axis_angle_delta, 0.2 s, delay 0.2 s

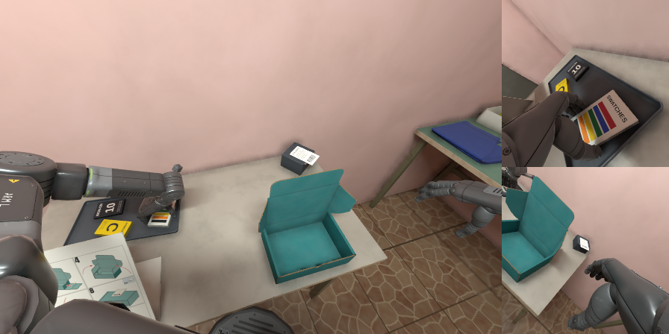R 428 -375 1052, 10 9 -99, 73 67 14, 88, tips 15 -5 124, 21 98 125, 4 99 125, -12 99 121, -28 99 105. L 362 447 821, 0 0 -100, 22 -98 0, 74, tips 15 -1 124, 21 -91 126, 4 -89 125, -12 -90 122, -27 -84 111. Base. Head 14 46. Camera 69 19 1482, 67 17 -72, 24 -97 0

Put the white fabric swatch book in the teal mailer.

right position: 0.0 0.0 0.0; rotation: 0.83 -0.55 0.03 0.1; gripper: 8.9; thumb: 0.1 0.0 0.0; index: 0.0 0.1 0.0; ring: 0.0 0.1 0.0; little: 0.0 0.1 0.0
left position: 0.0 0.0 0.9; gripper: 5.6; thumb: 0.0 -1.8 0.0; index: 0.0 1.0 0.0; middle: 0.0 0.5 -0.1; ring: 0.0 0.2 0.0; little: -0.1 -0.6 -0.2
base: 0.0 0.0 0.0
head: -0.1 -0.2
